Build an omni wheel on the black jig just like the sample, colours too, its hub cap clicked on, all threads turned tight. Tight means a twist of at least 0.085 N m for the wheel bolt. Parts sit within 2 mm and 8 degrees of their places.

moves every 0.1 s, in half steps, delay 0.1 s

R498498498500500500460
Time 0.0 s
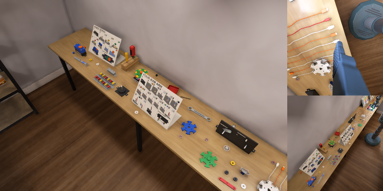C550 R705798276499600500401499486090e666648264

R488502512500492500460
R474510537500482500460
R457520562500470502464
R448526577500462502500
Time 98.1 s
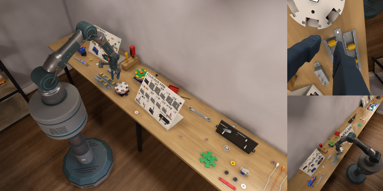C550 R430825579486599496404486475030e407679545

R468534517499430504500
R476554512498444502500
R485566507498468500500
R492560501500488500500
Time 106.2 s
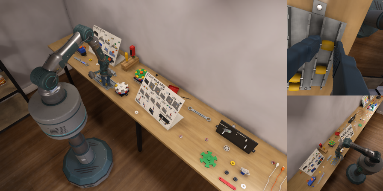C550 R407845578487598487430482431030e397692558

hold
hold
R497498496502500500470
hold
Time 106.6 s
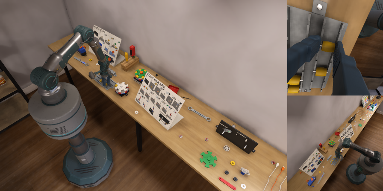C550 R407846578488598488430482431031e397693558

R499498496500500500500
hold
hold
R498498498
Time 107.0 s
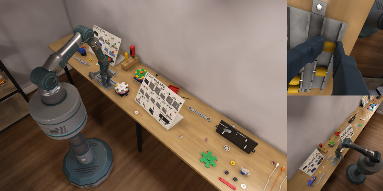C550 R407846578488598488430483431023e398693558

hold
hold
R498468498
R501438496
R520414485500508500500
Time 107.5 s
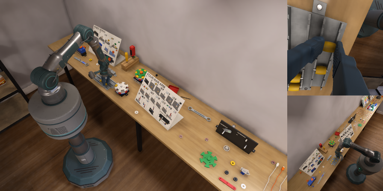C550 R407843578488599488430483431023e397692558

R539412467500516500500
R563426453500522500500
R576444443498526500500
R583462438498530500500
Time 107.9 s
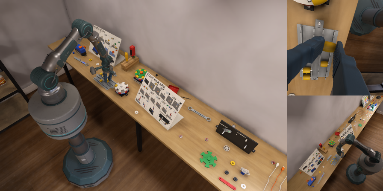C550 R416827571487599490423483439023e401677549

R585470436498532500500
R587472435500532500500
R587474435500530498500
R587480435500530498500
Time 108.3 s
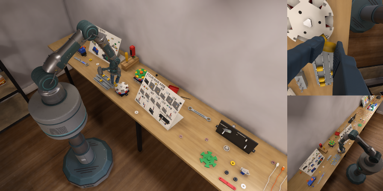C550 R434821559483598493411482458023e412673536

R581492438500530498500
R557520454500522500500
R532546475500512498500
R511550490498504498500
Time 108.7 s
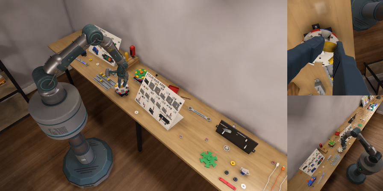C550 R449823548482598496405482474023e421674526

R502536498
R498516498
hold
hold
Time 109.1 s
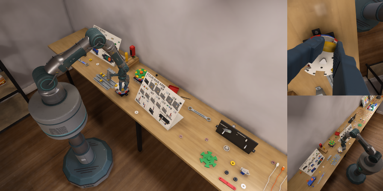C550 R450830548483598495405483476023e424681527

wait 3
R498498498
hold
R498498498
hold
hold
R498502498
R498508498
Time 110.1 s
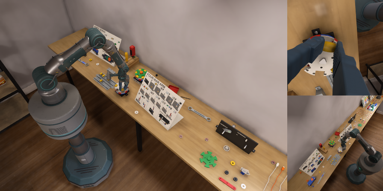C550 R449830548483598496405483475023e424681527

R498512500
R498514498
R498514498
R498512498
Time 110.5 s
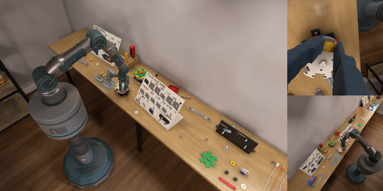C550 R449833548483598495405482475023e425683527

R498506498
hold
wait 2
R498498498502500500510
R498498498502500500504
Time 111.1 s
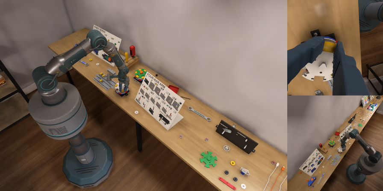C550 R449834548483598496405483476023e425685528

hold
hold
R500484498
R499456496
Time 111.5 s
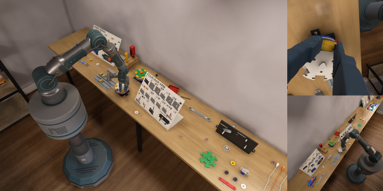C550 R449834548484599496405483475028e425685528

R486440512500494500503
R462446541500486500500
R442468568498478500500
R434490580498476500500
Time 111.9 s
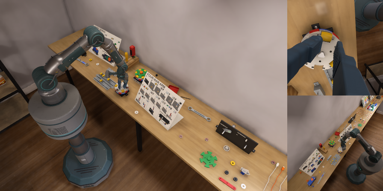C550 R446825552484599496406483471027e421677529

R432504580500474502500
R432510578502474502500
R434508578502474500500
R434508578500476500500
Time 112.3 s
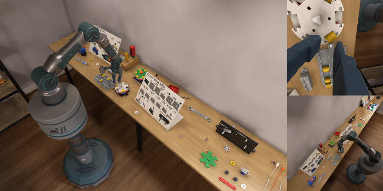C550 R433825568484598492412482455030e411678541

R432508578500476500500
R432510578502476502500
R436514577502476502500
R439526573502476500500
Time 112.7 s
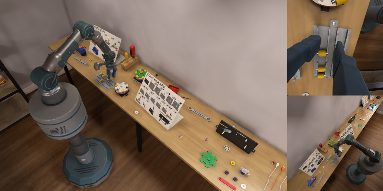C550 R419828584486598489422483440030e400682552

R450540557502482500500
R469552531502490500500
R487552510502496502500
R496542501
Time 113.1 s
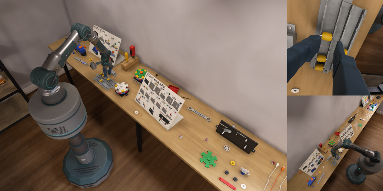C550 R409836596488598487430483431030e393691560

R500524500502500500500
hold
hold
hold
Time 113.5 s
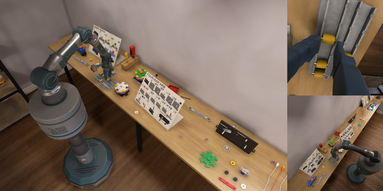C550 R409842597487598488431483430030e393697561

hold
R501508496
R501520494
R501524494
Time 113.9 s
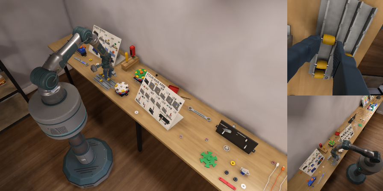C550 R409843597488599488430483430030e393697561

R500516498
R498506498
hold
hold
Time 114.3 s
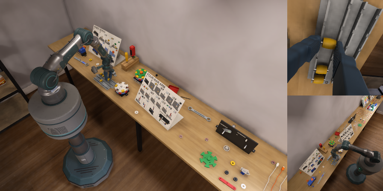C550 R410846597488599488430483430030e394701562

R498498498498500500490
R498498498498500500490
R497500496500500500471
hold
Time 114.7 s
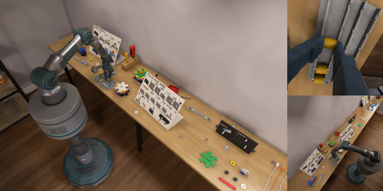C550 R410846597488598487430482430024e394701562

R497500496
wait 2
R497478496
R501456494500502500500
R523440480500512500500
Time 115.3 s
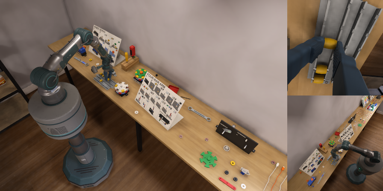C550 R410845597488598488430482430023e394700562

R549440464500524500500
R569446452500532500500
R575454449500534500500
R575458447498534500500
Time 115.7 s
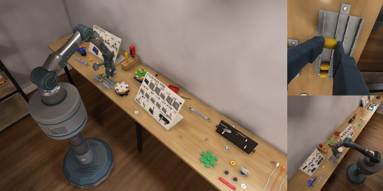C550 R418834591486599490421483441023e399689555

R575458447498534500500
R575458447500536500500
R571466450500534500500
R554490461500526498500
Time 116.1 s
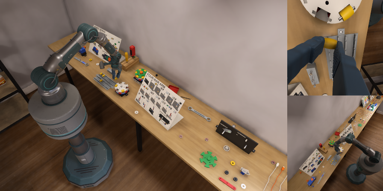C550 R434826581483598493409482462023e409683545

R534516474500516498500
R514528488
R503524495500502500500
R499514496
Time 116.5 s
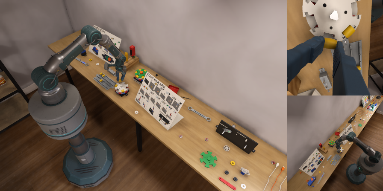C550 R442828575483598496405482475023e415685541

hold
R500496498
hold
hold
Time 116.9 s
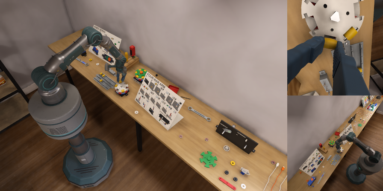C550 R442830575483598496405482475023e415687541

R498500498500498498500
R497504496500494498500
R495508497
R497512496
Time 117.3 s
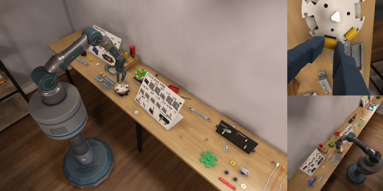C550 R442831575484599495405483472023e415687542

R498514498
R500514498
hold
hold
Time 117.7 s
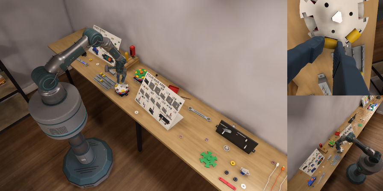C550 R442834575483598495405483472023e415690542

R497496496
hold
R498498498500500500510
R498496498500500500504
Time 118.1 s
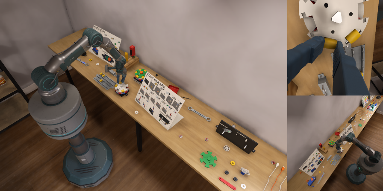C550 R442834575484599495405483472023e415690542

hold
R500498498
hold
hold
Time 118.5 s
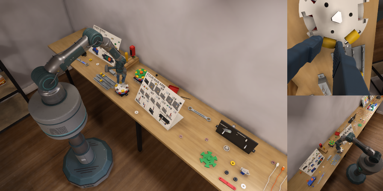C550 R442834575484599495405483472027e415690542

R497492496
R497472496
R490454502502498500503
R450462516502486500500
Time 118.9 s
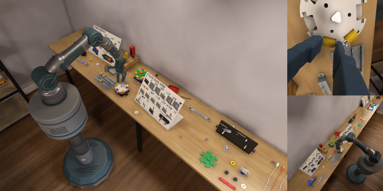C550 R442831575484599495405483472027e415689542

R406486531500474500500
R383506539498466500500
R387512539500468500500
R390514536500468500500
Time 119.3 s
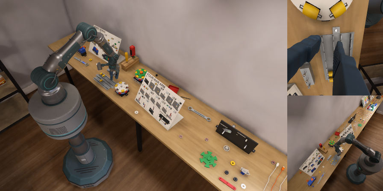C550 R424829581485599492412483456030e406683548

R392512534500470500500
R392512536500470502500
R396516533500470502500
R415528528500476502500
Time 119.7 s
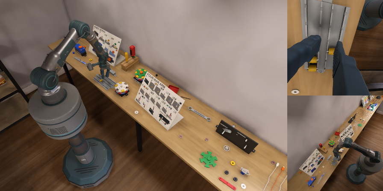C550 R403832589487599489424483438030e392683557

R440538518500484500500
R469540507502492502500
R488532502
R500518498
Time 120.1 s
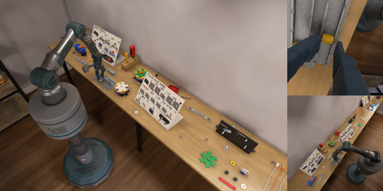C550 R392840592488599488431483430030e384689564

hold
hold
hold
R496510499
R496520499
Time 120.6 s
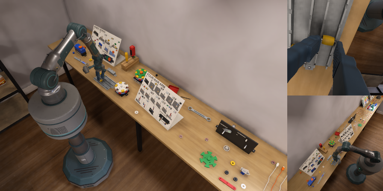C550 R392842592488599488431483430030e384691564

R496524499498500500500
R498516500
R500508498
hold
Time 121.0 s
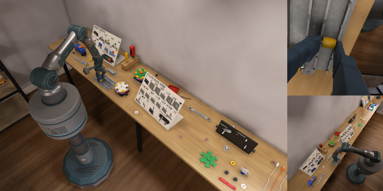C550 R392846593488598487431482430030e384695565

hold
hold
R497500496500502500490
R497500496500502500490
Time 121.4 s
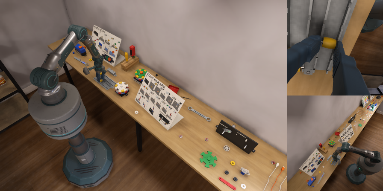C550 R392846593488598488431483430030e384696565

R497500496500500500490
R497500496500500500475
hold
hold
hold
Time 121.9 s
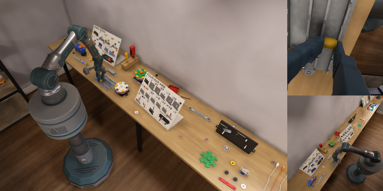C550 R392846593488599488430483431024e384695565

hold
hold
hold
hold
hold
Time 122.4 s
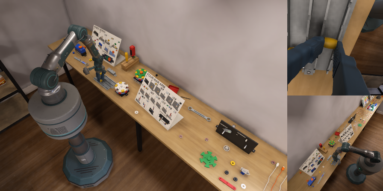C550 R392846593488599488430483431023e384695565

R497470496
R503442493500496500500
R524424474500476500500
R549432452498454500500
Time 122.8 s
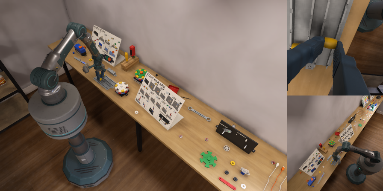C550 R393839592488599488432483429023e384690564

R569450436498438500500
R576466431498430498500
R578476429498428498500
R578478431500428498500
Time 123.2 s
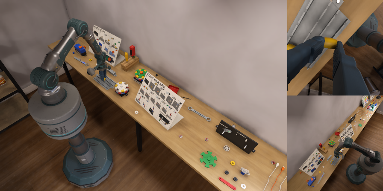C550 R406830580494599484469483406023e390680557

R578478431500426498500
R580478430499426496500
R580478428497426496500
R578478431497428496500
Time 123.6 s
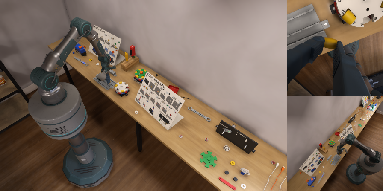C550 R423826566503599484519484403023e399675549

R578478433500428498500
R575484435500432498500
R560502446500446498500
R539522463500462498500
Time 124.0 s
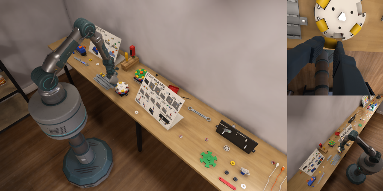C550 R438823553510599487562484424023e407670539

R518532483500480498500
R505528495
R500516498
R499504496500500498500
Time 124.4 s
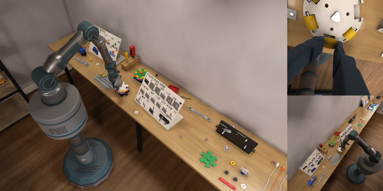C550 R442829550512599488571483432023e412675537

hold
hold
R496502499500504500500
R494508499500506500500
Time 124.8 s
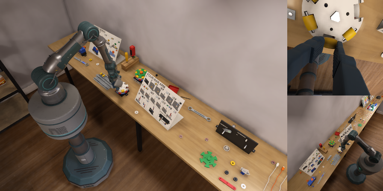C550 R442830550513598488571483432023e413675537

R493512497
R495514497
R497514496
R499512496
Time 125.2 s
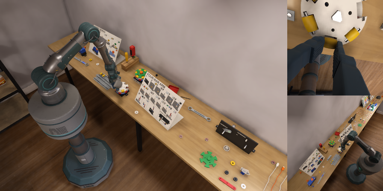C550 R441833550512598488569483430023e413678538

R499506496
hold
hold
R500498498500500500510
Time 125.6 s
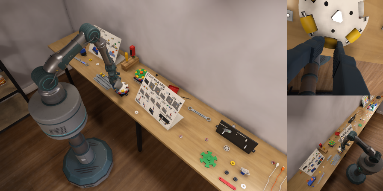C550 R442834550512598488569483430023e414679539

R500498498500500500504
hold
hold
R497494496
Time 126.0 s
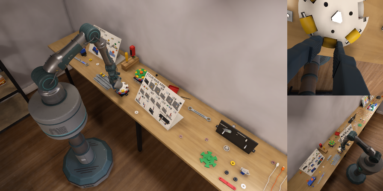C550 R442834550512598488570483430027e414679539

R497472496
R492454503500506500503
R468460538502530500500
R439484573500556500500
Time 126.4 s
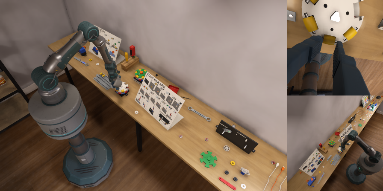C550 R441828550512598487567483428030e412675538

R426502593500568500500
R426508593500570502500
R429508588502568502500
R431508588502568502500
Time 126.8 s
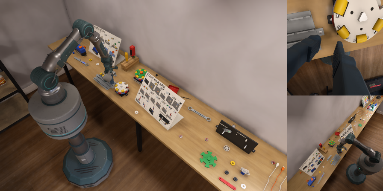C550 R427829569505598483527482405030e402677548

R431508588500568502500
R429510588500568502500
R430508590502566502500
R430510590502566502500
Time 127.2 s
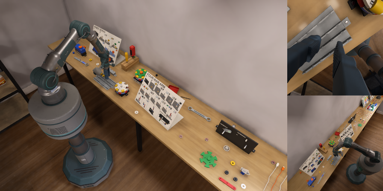C550 R413831587497598482480482404030e393683557

R431510590502566502500
R435514585502564502500
R448524569504552501500
R463536547504536501500
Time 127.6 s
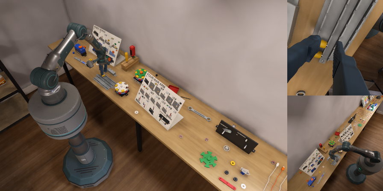C550 R399834606490598485440482422030e385691564

R481538521502520500500
R493532505
R500518498
hold
